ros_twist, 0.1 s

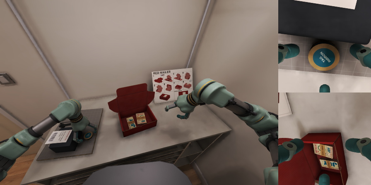R 460 -243 220, 43 17 -89, -82 49 -30, 69, tips 0 -42 146, 36 21 147, -37 21 147. L 452 304 58, 0 0 -100, 78 62 0, 82, tips 0 49 147, 42 -25 146, -43 -25 147. Base. Camera 112 -7 634, 79 -7 -61, -9 -100 0

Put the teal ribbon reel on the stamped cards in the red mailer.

right_twist: {linear: {x: 0.000, y: 0.000, z: 0.000}, angular: {x: 0.00, y: 0.00, z: 0.00}}
right_gripper: {position: 0.069}
right_thumb: {thumb_x: 0.000, thumb_y: 0.000, thumb_z: 0.000}
right_index: {index_x: 0.000, index_y: 0.000, index_z: 0.000}
right_middle: {middle_x: 0.000, middle_y: 0.000, middle_z: 0.000}
left_twist: {linear: {x: 0.000, y: -0.007, z: -0.065}, angular: {x: 0.00, y: 0.00, z: 0.00}}
left_gripper: {position: 0.074}
left_thumb: {thumb_x: 0.000, thumb_y: -0.034, thumb_z: 0.000}
left_index: {index_x: -0.018, index_y: 0.021, index_z: 0.000}
left_middle: {middle_x: 0.022, middle_y: 0.012, middle_z: 0.000}
cmd_vel: {linear: {x: 0.000, y: 0.000}, angular: {z: 0.00}}
